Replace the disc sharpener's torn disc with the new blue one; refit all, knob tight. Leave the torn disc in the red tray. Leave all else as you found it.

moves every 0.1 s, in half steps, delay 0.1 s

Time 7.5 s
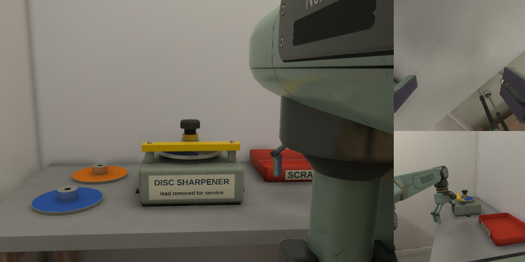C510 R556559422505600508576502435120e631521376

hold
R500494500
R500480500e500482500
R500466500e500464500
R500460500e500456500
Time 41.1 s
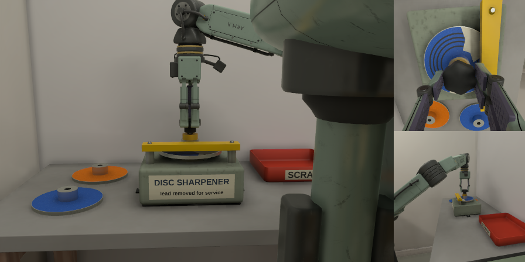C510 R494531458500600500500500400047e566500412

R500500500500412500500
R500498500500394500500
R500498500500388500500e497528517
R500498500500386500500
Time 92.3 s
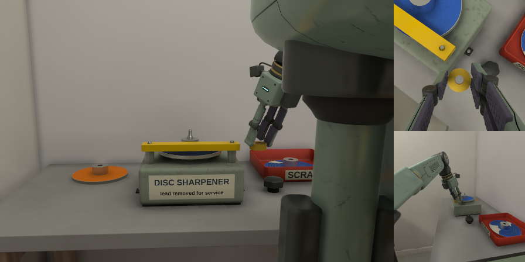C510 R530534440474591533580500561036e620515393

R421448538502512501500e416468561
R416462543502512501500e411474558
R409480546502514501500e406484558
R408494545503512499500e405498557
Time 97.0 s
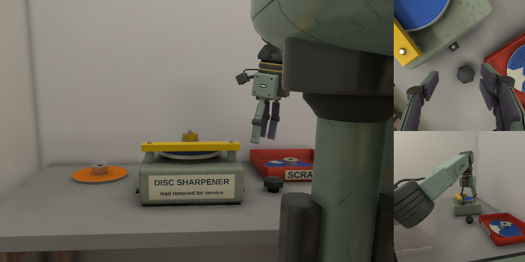C510 R540542457491599505549500587066e611519404

R528576500495474485500e509510496
R512552500497488493500
R503528499
R500512500
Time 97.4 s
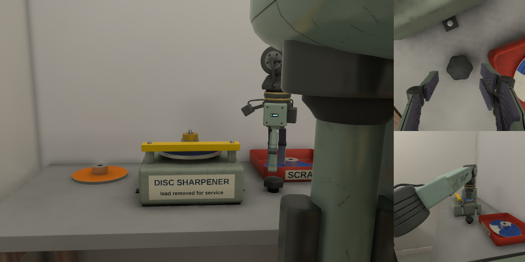C510 R547559457500600499532501595066e615522402

hold
hold
R499508502
R497518501
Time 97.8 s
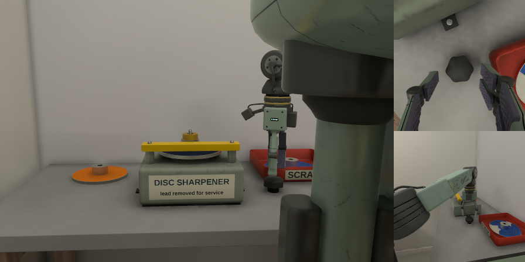C510 R547560457500600500533500595066e615523403

R497528501501498498500
R500530500501498498489
R500528500500500500500
R500520500
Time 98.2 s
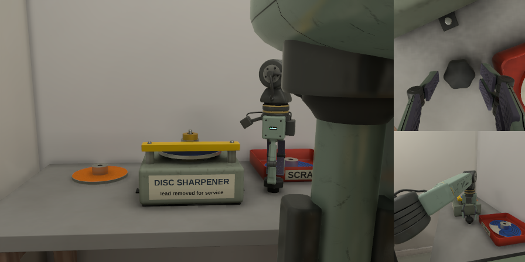C510 R547566457501600500532500595059e616525403

R500512500
R500506500
hold
hold
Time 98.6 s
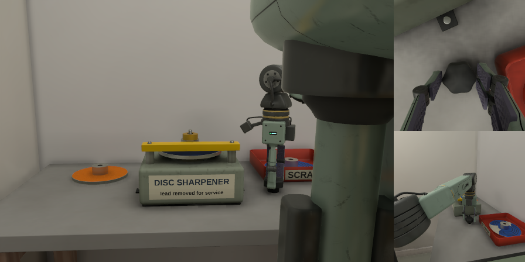C510 R547568457500600500532500595055e616526403

R500500500500500500484
hold
hold
hold
hold
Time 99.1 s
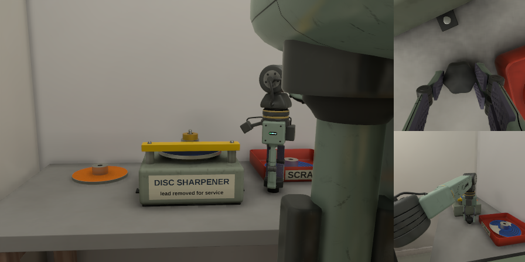C510 R547568457500600500532500595047e616526403

hold
hold
hold
hold
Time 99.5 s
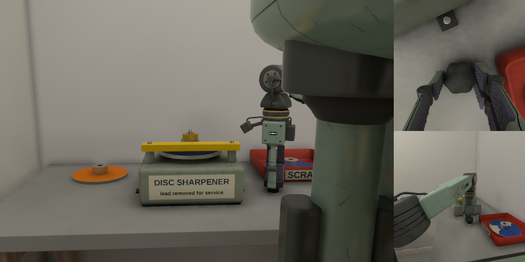C510 R547568457500600500532500595046e616526403

hold
R500480500
R496456500500498500500
R484426500500484500500
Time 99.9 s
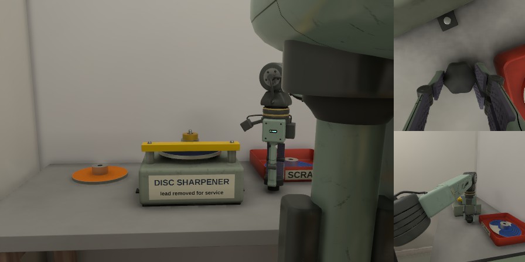C510 R546564457500600500532500595046e615524403

R469408500500468500500
R451408500500462500500
R436412501500462500500
R423420500500460500500
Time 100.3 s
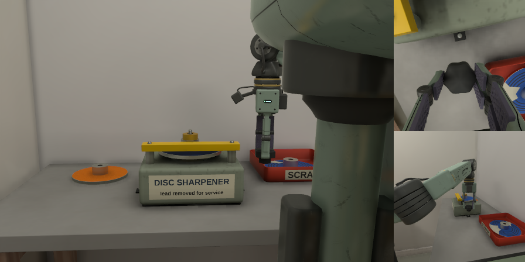C510 R537545457500600500507500600046e604516407

R416428500502460501500
R408438501502462501500
R404446500501462498500
R401454501501462498500
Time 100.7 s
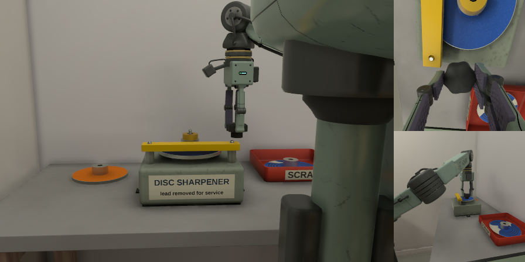C510 R518530457500600500478500597046e585509413

R401462501502462501500
R404474500502462501500e409480508
R414490499502464501500e421486503
R443506501502476501500e454496503
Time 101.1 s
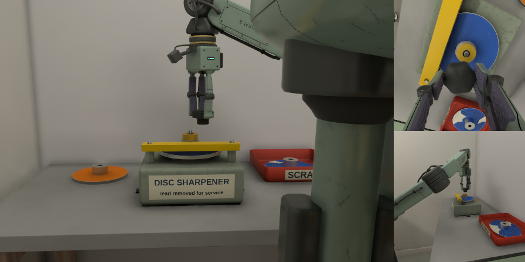C510 R498525457500600500452500588046e566505415

R476518502500484500500
R496514502499454502500
R500506500499412502500
R500502500500392500500e502506504
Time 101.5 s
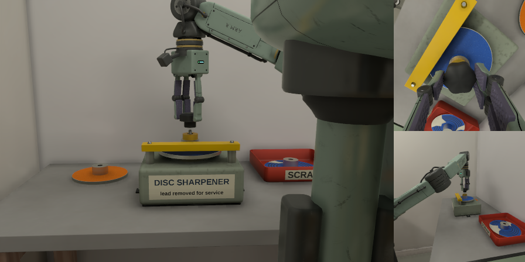C510 R494527458500600500423500564046e563507417

R500500500500390500500
R502500501500388500500e501498498
R502500501500388500500
R503498499500388500500e502496497
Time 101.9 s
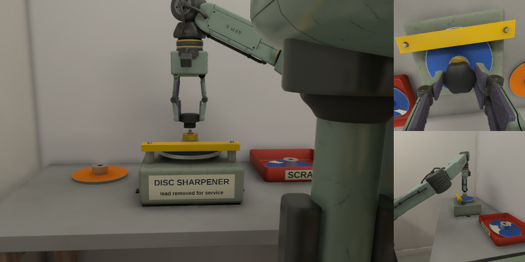C510 R494527458500600500401500486046e563508417

R500500500500398500500
R500500500500436500500e501498498
R500500500500476500500
hold
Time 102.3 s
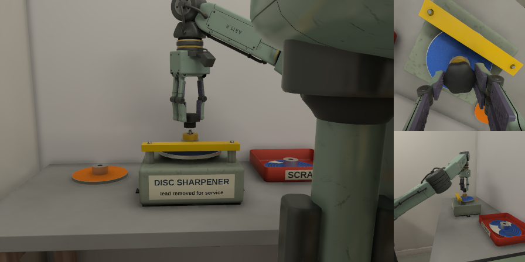C510 R495527458500600500419500441046e564507417

hold
R500502500502500501500
R498504499
R498506499
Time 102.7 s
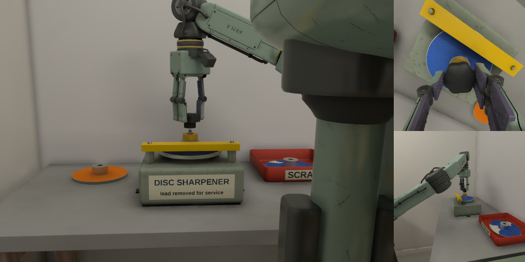C510 R495528458500600500419500441046e564507417

R500508500
R500508500
R500506500
R500506500
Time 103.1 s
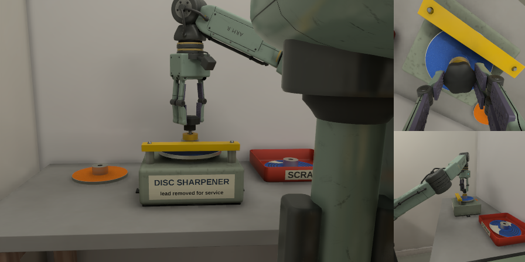C510 R494529458500600500419500441046e565508417

R500506500
R500508500
hold
hold
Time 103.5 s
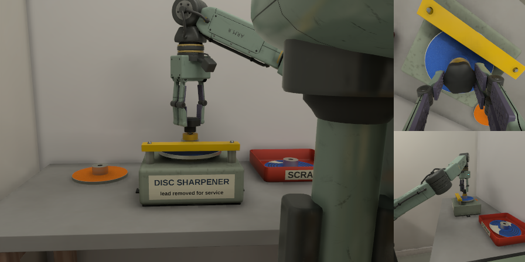C510 R495530457499600500419500441046e565509417

R499504502500516500500
R499504502500538500500
R499504502500570500500
R499504502500594500500
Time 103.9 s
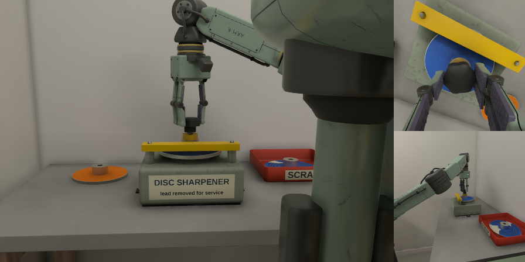C510 R495530457499600500406500465046e566507417

R499504502500606500500
R499504502500608500500
R499504502500608500500
R499504502500608500500
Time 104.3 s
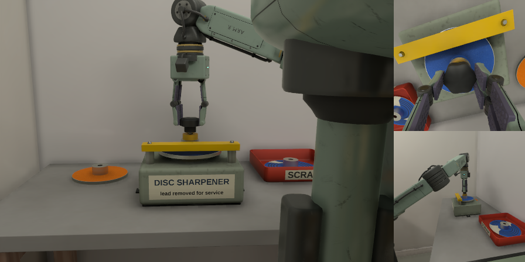C510 R494530457500600501409500541046e566504414

R499504502500608500500e499492495
R501504503500608500500
R501502503500610500500e499494497
R502502501500610500500e500504504
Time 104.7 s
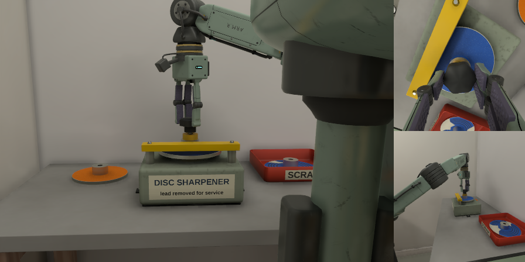C510 R494530457500600501466500594046e566502413

R502502501500606500500
R502502501500606500500e500500500
R502502501500610500500e502502501
R502502501500608500500
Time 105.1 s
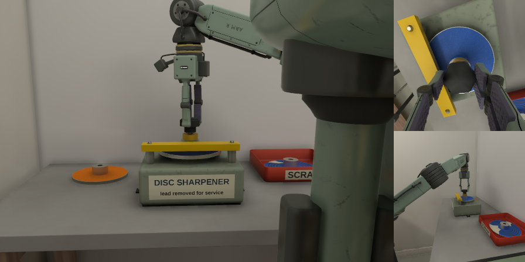C510 R494530458501600500543499590046e565502413

R503502499500608500500e501504503
R503502499500608500500
R501502498500608500500e502500501
R501502498500610500500e502500501
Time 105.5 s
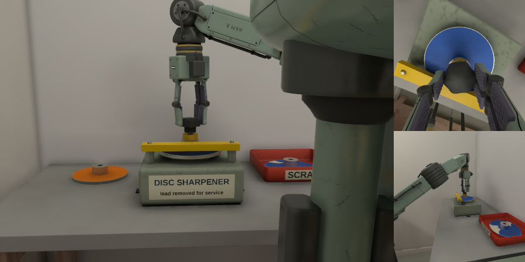C510 R494530458501600500595499532046e565502413

R501502498499608502500
R501502498500606500500e503504502
R501500498500608500500
R499500497499608502500e502506504
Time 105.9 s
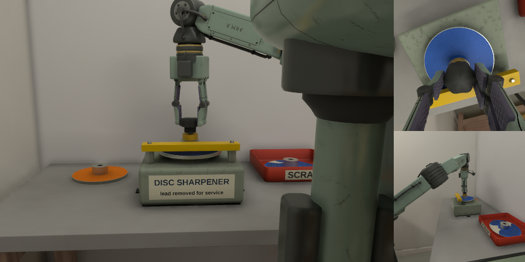C510 R494530458500600500590500456046e566502413

R499500497500610500500
R498500499500608500500e504498498
R498500499500606500500e503504502
R498500499500598500510
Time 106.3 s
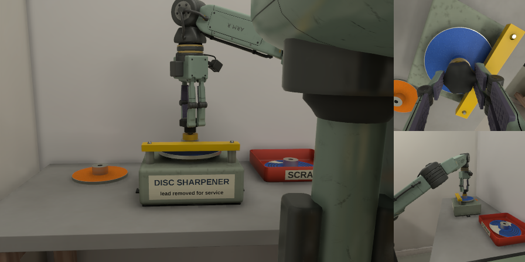C510 R495530458500600500531500405046e566502413

R498500499500566500509
hold
hold
R500500500500492500500
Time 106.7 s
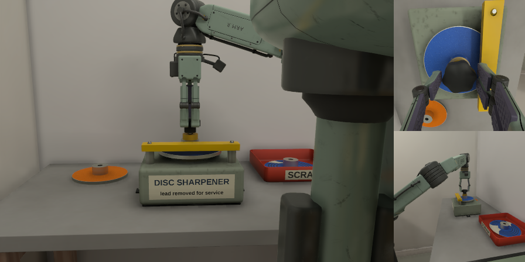C510 R494530458500600500503500400056e566501413

R500500500500454500500
R500500500500412500500
R500500500500392500500
R500500500500386500500
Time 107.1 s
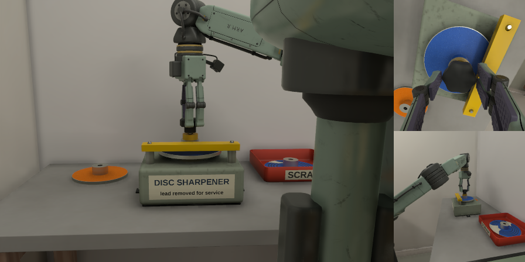C510 R494530458500600499554500416056e566504414

R500500500500390500500
R500500500500390500500e496526514
R500500500500386500500
R500502500500390500500
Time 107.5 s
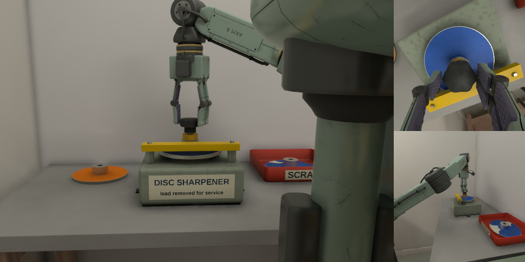C510 R494530458500600500598500482056e565508417

R500500500500388500500e498508503
R500500500500386500500
R500500500500388500500e498498499
R500500500500388500500
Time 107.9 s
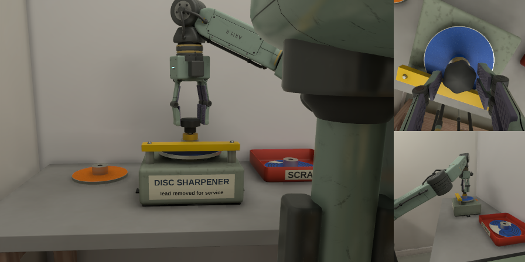C510 R494530458500600500585500553056e564510418

R500500500500390500500e501498498
R500500500500388500500
R500500500500386500500e500498500
R500500500500388500500e501496498
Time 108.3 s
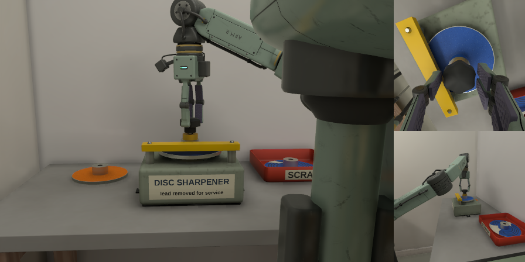C510 R494530458501600500508500600056e564510418

R500500500500390500500
R500500500500386500500e502502501
R500500500500386500500
R500500500500386500500e503498499
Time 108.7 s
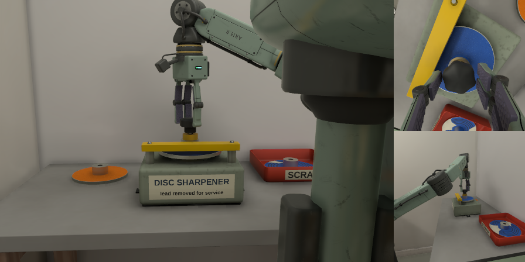C510 R494530458500600501432500574056e564510418

R500500500500388500500
R500500500500386500500e501498498
R500502500500388500500
R500500500500388500500e500498500
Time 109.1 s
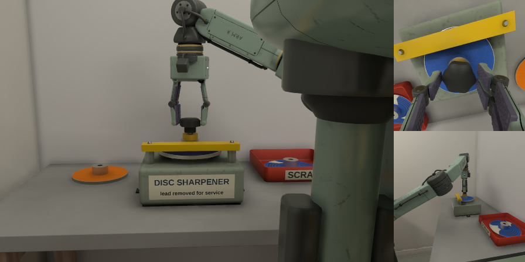C510 R494530458500600501400500499056e565511418

R500500500500388500500
R500500500500396500500e500498500
R500502500500434500500
hold
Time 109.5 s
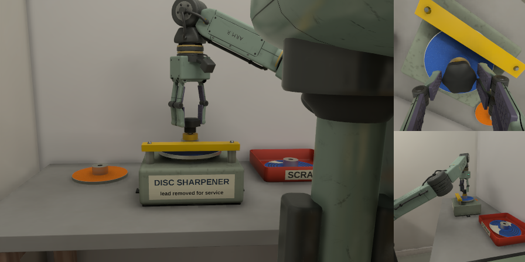C510 R494530458499600500422500438056e565511418

R500500500500496500500
hold
hold
R500500500500500500489
hold
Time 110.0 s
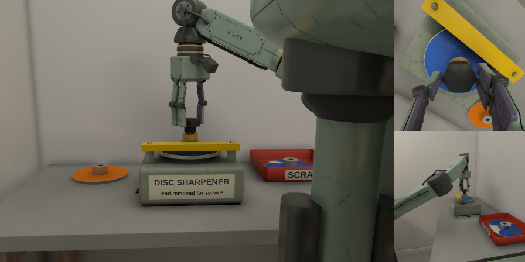C510 R494530458499600500425500434056e565510418

hold
hold
R498500499500508500500
R498500499500546500500
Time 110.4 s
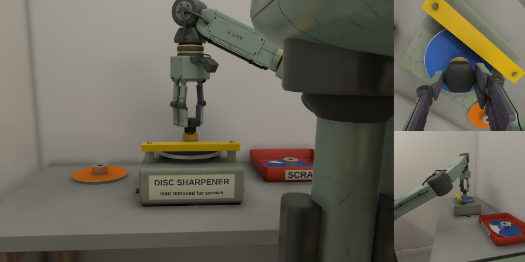C510 R494530458499600500424500434047e565510418

R498500499500588500497
R498500499500608500497
R498500499500612500500
R498500499500614500500
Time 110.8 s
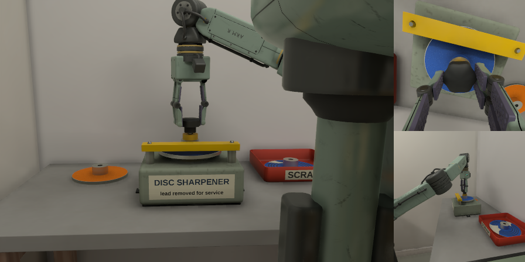C510 R495530458500600501400500493047e566507417

R498500499500612500500
R498500499500612500500
R498500499500614500500e499474483
R497500501500614500500e497484489
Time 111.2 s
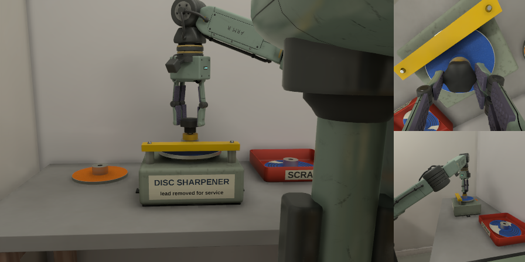C510 R495530458500600501427500568047e566503414

R497500501500612500500e497496498
R497500501500612500500
R497500501500610500500e497500501
R499500502500612500500
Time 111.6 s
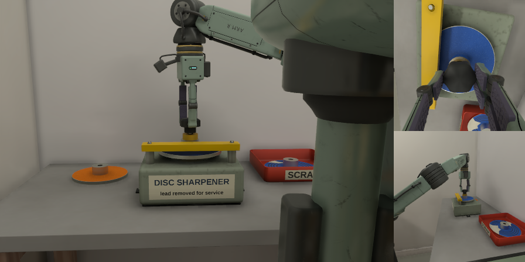C510 R495530458501600500502500600047e566502413

R499500502500612500500e497504501
R499500502500612500500e498506503
R499500502500612500500
R499500502500612500500e499502502
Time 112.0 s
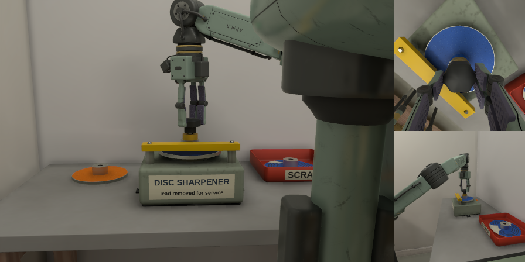C510 R494530458501600500567500574047e565502413

R499500502500614500500
R499500502500612500500e501504503
R500500500502612501500
R500500500500614500500e502504501
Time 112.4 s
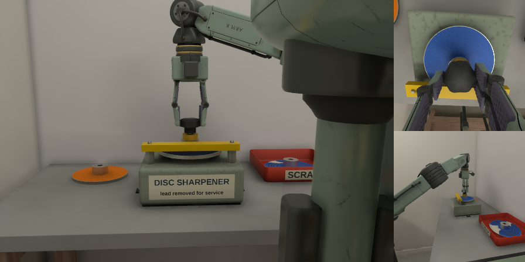C510 R494531458500600499599500490047e566502413

R500500500500614500500e501506503
R500500500500612500500
R500500500500610500500e502500501
R500500500500610500500
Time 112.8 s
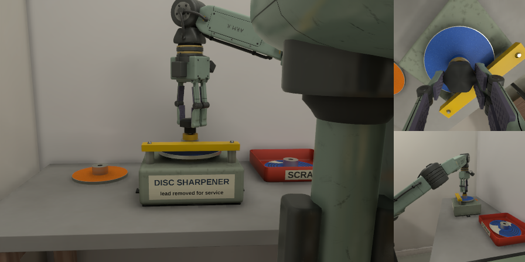C510 R494531458500600499559500419047e566502413

R500500500500604500509
R500500500500566500500
R500500500500524500500
hold
